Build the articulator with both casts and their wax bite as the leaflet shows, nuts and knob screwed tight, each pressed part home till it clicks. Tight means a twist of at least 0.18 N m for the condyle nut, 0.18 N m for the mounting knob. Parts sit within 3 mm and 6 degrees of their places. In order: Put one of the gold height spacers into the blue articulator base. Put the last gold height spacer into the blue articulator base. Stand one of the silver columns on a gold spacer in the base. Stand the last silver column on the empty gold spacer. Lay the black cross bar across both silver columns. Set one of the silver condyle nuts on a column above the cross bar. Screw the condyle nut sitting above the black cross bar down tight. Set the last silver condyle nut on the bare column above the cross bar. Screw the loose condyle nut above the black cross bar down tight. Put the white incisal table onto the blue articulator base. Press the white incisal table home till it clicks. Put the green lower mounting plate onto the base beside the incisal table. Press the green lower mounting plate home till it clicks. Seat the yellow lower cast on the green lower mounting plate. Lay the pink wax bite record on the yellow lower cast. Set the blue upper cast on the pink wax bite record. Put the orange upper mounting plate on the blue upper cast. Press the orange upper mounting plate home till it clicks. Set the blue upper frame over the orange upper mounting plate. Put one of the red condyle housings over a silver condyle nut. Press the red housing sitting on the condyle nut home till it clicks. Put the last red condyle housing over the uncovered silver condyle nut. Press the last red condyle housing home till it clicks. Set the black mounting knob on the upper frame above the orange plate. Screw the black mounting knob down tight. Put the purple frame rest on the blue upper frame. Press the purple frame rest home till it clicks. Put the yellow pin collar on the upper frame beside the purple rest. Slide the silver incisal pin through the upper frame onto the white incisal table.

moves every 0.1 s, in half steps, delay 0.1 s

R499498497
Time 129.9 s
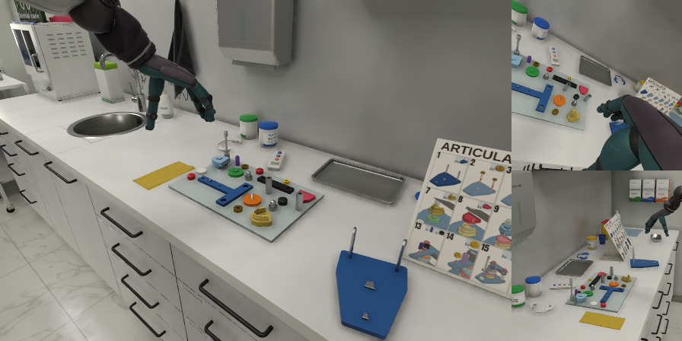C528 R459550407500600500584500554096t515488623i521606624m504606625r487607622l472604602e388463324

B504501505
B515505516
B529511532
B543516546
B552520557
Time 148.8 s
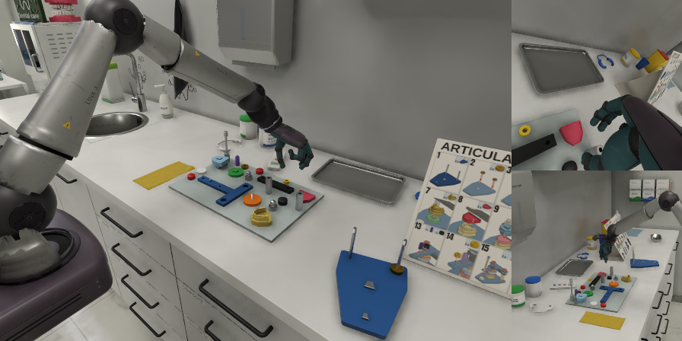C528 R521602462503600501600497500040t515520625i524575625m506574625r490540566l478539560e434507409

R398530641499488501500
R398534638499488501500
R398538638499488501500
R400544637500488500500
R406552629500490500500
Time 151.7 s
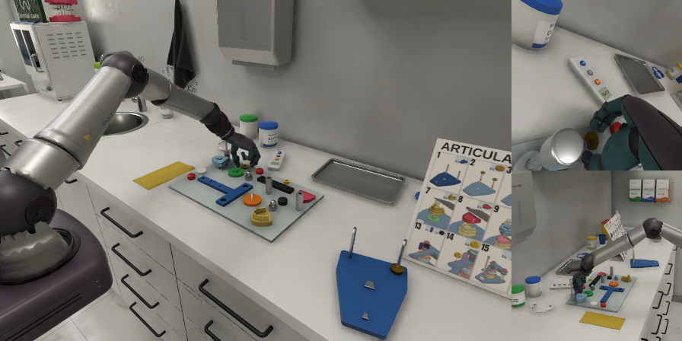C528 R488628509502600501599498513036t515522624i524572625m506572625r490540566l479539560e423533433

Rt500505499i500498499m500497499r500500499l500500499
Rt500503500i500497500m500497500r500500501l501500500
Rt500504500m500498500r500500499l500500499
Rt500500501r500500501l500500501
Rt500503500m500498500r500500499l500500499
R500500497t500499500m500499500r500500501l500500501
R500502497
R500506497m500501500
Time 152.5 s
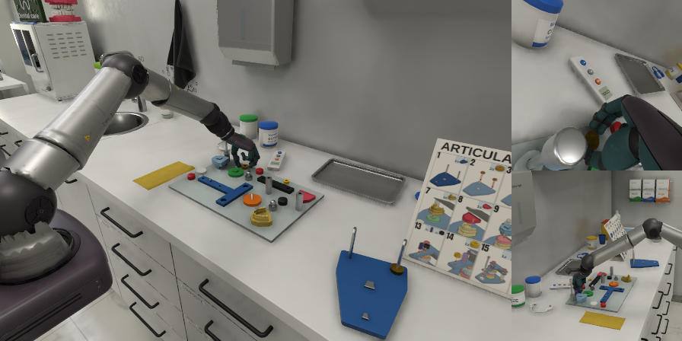C528 R488628509502600500599498513028t515526624i524570625m506569625r490540566l479539559e423534433

R500506497
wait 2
R500500497t500499500
R500498497t500505500i500495500m500495500
hold
Ri500495500m500495500
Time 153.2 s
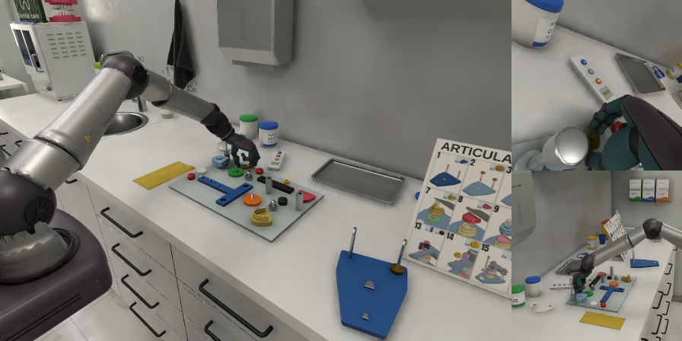C528 R488629509502600500599498513026t515525624i524567625m506567625r490540566l478539560e424534433

Ri500498500m500499500
Rt501505499m500498499r500500499l501500499
Rt501506498i499498499r500500497l501500497
R500498497t501507498i499497499m500496499
Rt500506499r500500497l500500497
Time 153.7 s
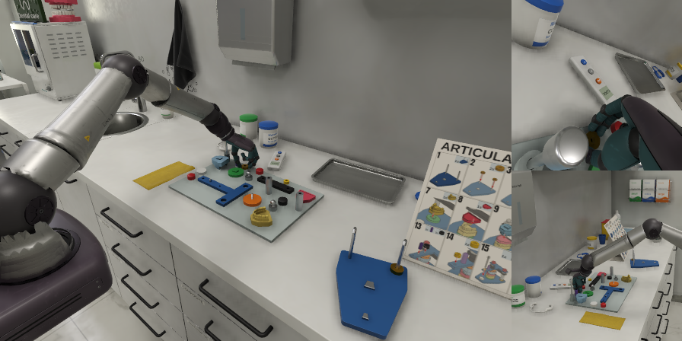C528 R488629509502600500599498513021t515528624i524564625m506565625r490540565l479539558e424534433

Rt500504499m500497499r500500497l500500497
Ri500498500
Rr500501498l500501499
hold
hold
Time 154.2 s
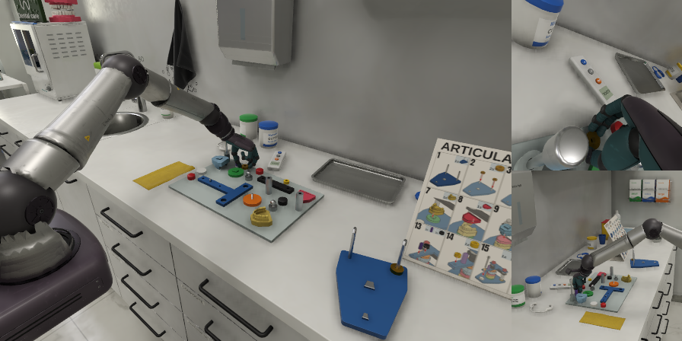C528 R488629509502600500599498513021t515528624i524564625m506565625r490540561l479540555e423534433

R500494497
R500486497e509494495
R500466497
R500442497
R502422496
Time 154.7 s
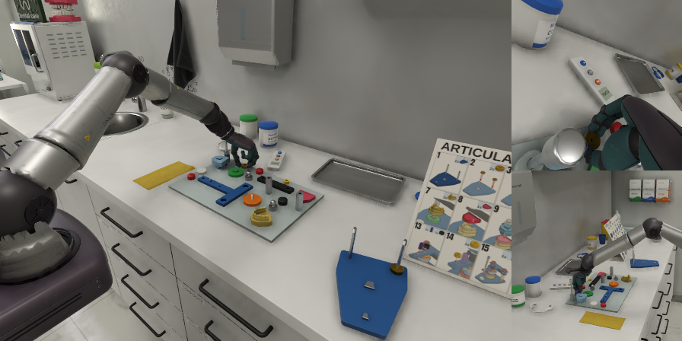C528 R488626509502600500599498513021t515528624i524564626m506565625r490541561l479540555e424531432

R500414497
R500432497
hold
Rt499504499
hold
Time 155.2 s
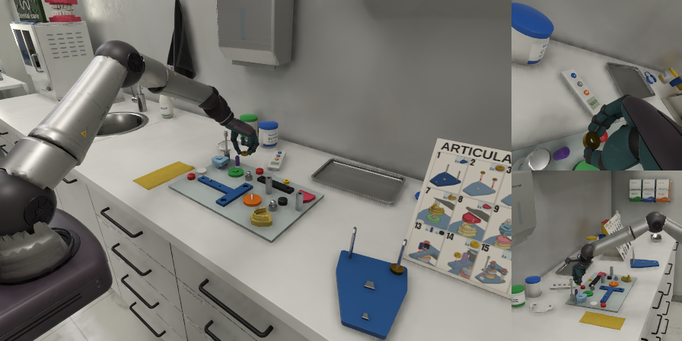C528 R488614509502600500599498513021t515528624i524564626m506565625r490541561l479540555e424526429

hold
hold
B500497500
B499488500
B499474500
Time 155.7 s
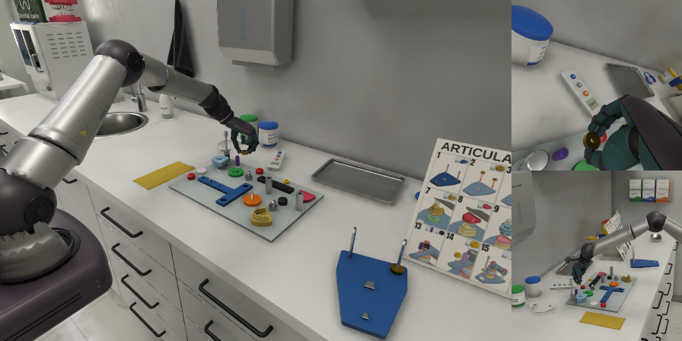C528 R488614509502600500599498513021t514528624i524564625m506565625r490541561l479540555e425526428

B499460500
B499449500
B499441500
B499437501
B499435501
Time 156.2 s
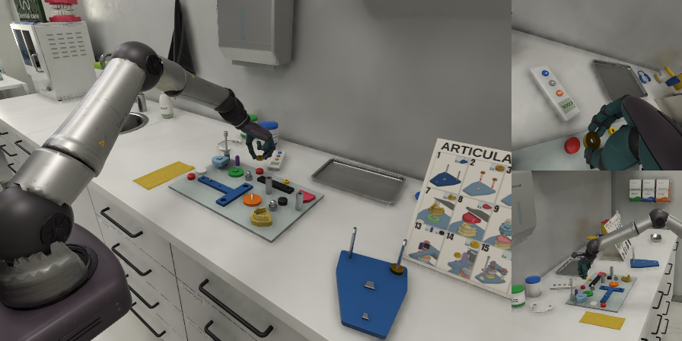C528 R507614493502600500599498513021t514528624i524564625m506565625r490541561l479540555e445526411

B498437500
B498441500
B499449500
B499459500
B499472500
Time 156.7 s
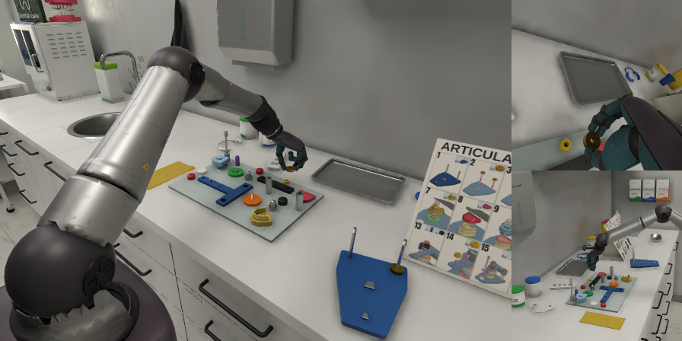C528 R530613473502600501599498514021t514528624i524564625m506565625r490541561l479540555e467526392

B500486500
hold
hold
hold
hold
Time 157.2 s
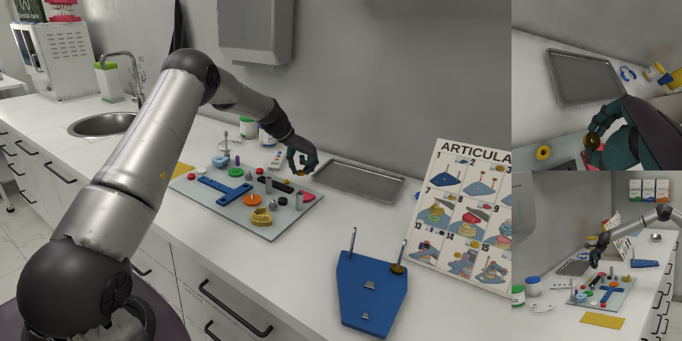C528 R534614470502600500599498514021t514528624i524564625m506565625r490541561l479540555e470526390

hold
hold
hold
hold
R504470478500496500500
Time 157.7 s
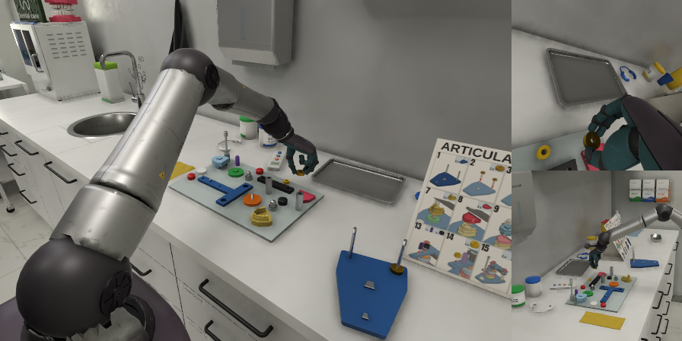C528 R534614470502600500599498514021t514528624i524564625m506565625r490541561l479540555e470526390

R511444455500492500500
R522424416500486500500
R531422381500484500500
R537434352500482500500
R540446337500480500500
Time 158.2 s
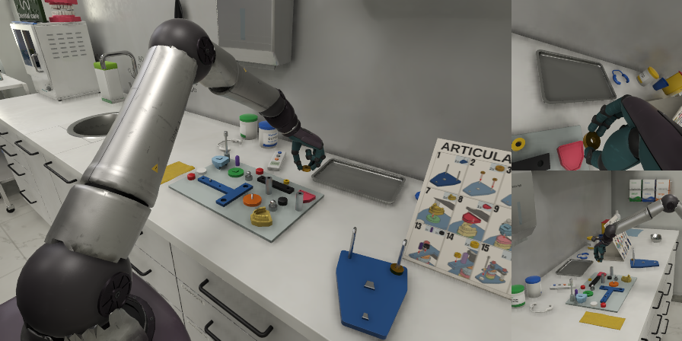C528 R538602455503600500598497522021t514528624i524564625m506565625r490541561l479540555e470510378

R542462330500480500500
R540472328500480500500
R542480327500480500500t501505499m500497499
R542486327500480503500i500498499l500500499
R543494326499480501500
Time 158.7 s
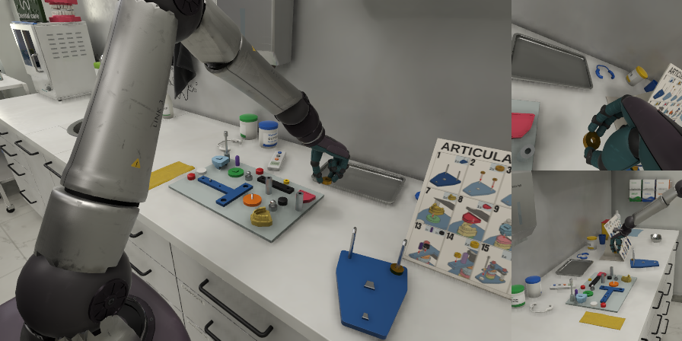C528 R546596423502600501594497535021t515528624i524563625m506565625r490541561l478540555e471494357

R543502328500480500500
R539510342500480500500i500499500
R531514363500484500500l501500500
R521510406
R512506447500494500500
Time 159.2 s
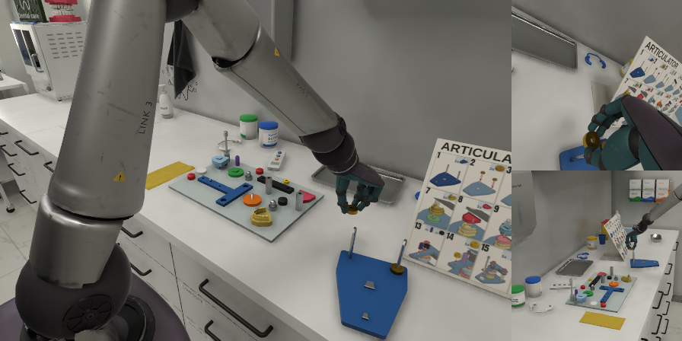C528 R554598394502600501589498545021t515528624i524564625m506565625r490541560l479540554e476489338

hold
hold
hold
hold
R496516498504500499500
R496534498506500498500
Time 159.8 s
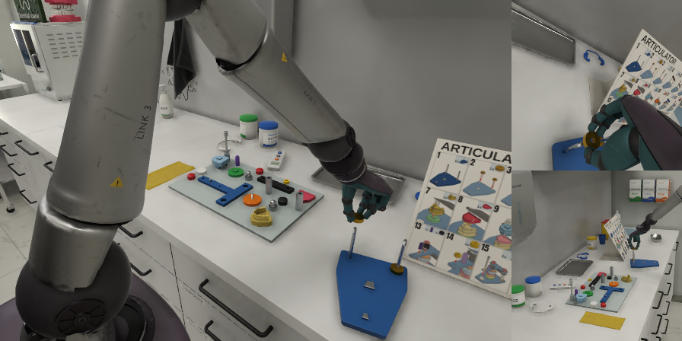C528 R554599391502600501589498546021t515528624i524564625m506565625r490541560l479540554e477489336

R496542498506500498500
R499542499
R499550499
R499566499
R499578499
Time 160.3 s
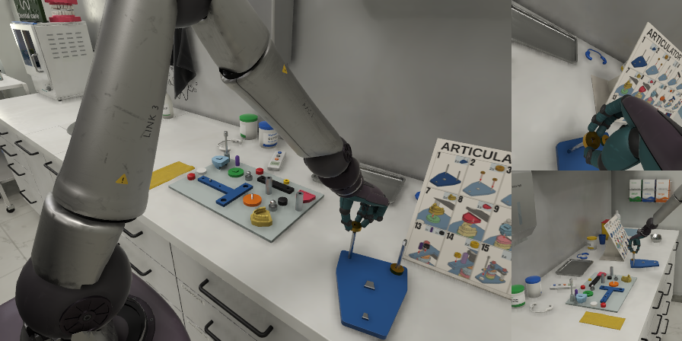C528 R554607392503600504588496546021t515528624i524564625m506565625r490541560l479540554e480492344

R499584499
R499586499
R499582499e519552579
R499564499
R499542499
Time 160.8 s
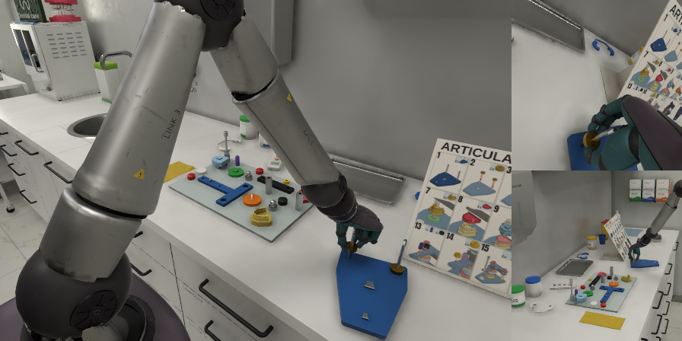C528 R554623392503600504589496546021t515528624i524564625m506565625r490541560l479540554e484500358

hold
R500508497
hold
hold
R499500499
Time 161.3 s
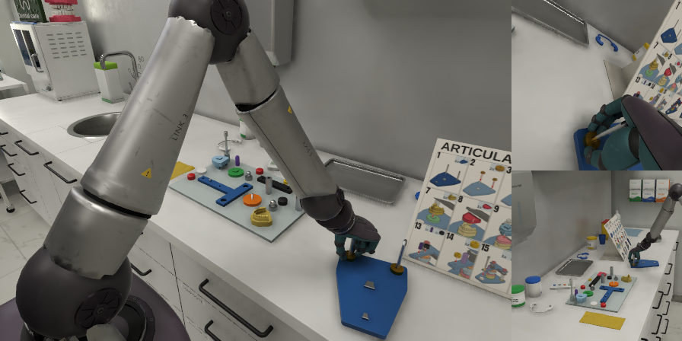C528 R554627392503600504588496546021t515528624i524564625m506565625r490541560l479540554e485502360

hold
Rt500503499
Rt500501500i500499500m500499500
Rt500499500i500501500m500501500
Rt500497500i500504500m500503500
Rt500495500i500506500m500505500
Rt500491500i500509500m500508500r500500502l500500502
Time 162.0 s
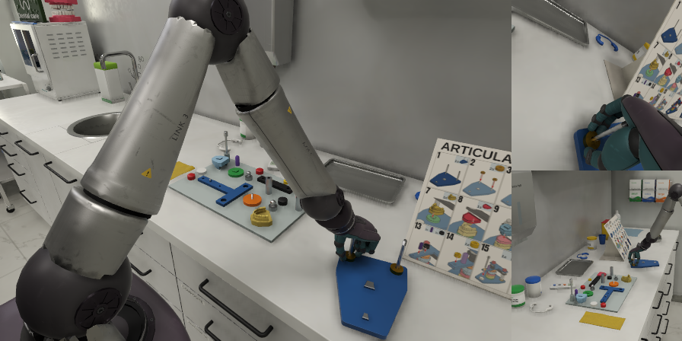C528 R554627392503600504588496546025t515527624i524566625m506567625r490541560l479540554e485503361

Rt500491500i500506500m500506500l500498503
Rt500492500
R500492497t500494501r500500502l500499502
R500460497l500500502
R500420497t500500501r500500502
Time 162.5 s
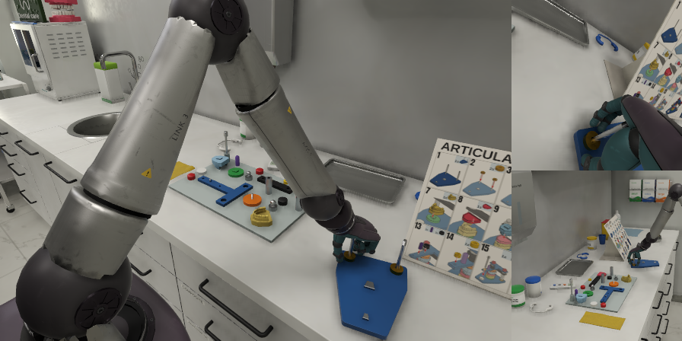C528 R554627392503600504588496546043t515516624i524573625m507574625r490541563l479538558e484502360

R499380499t500504500r500500502
R496362504t500505500l500501501
R482376534r500499501
R467406572499500501500t500505500i499498500m500497500
R449444609t500505499i499497499m500497499l501500500
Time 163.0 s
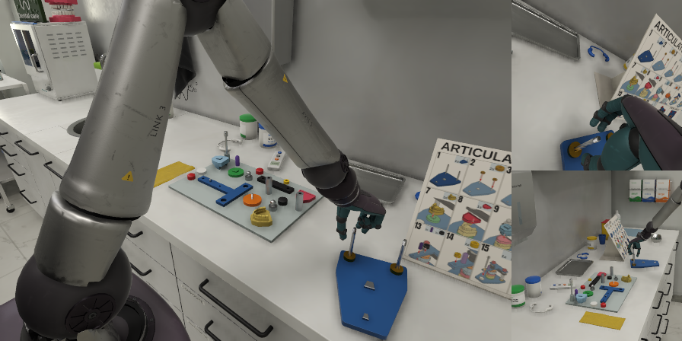C528 R553606394503600504589495546039t515520625i524573625m507574625r490540566l478539559e477491343

R438474629497500503500t500502500i500499500m500499500
R434496636497500503500t500501500i500499500m500499500
R433508639e471526582
R433516639497500503500
R433522639
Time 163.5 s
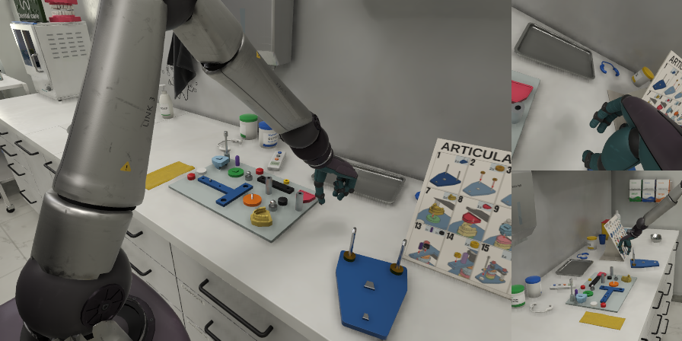C528 R541602419501600502589498546033t515523625i524571625m506571625r490540566l479539559e470494356

R437532631
R443536617499500501500
R461528580
R477516544
hold
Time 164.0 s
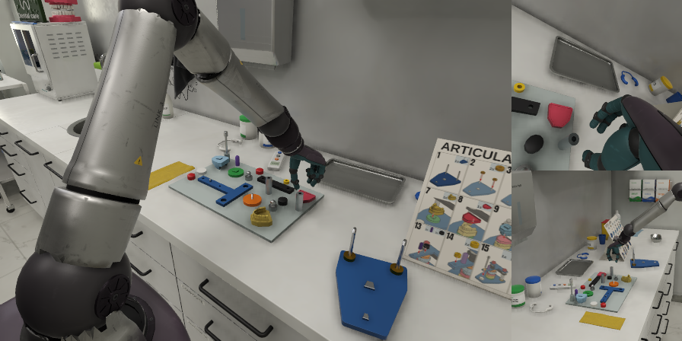C528 R531608441500600500589500546033t515523625i524571625m506571625r490540566l479539559e467501370

hold
hold
hold
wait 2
R500532497
R500560497
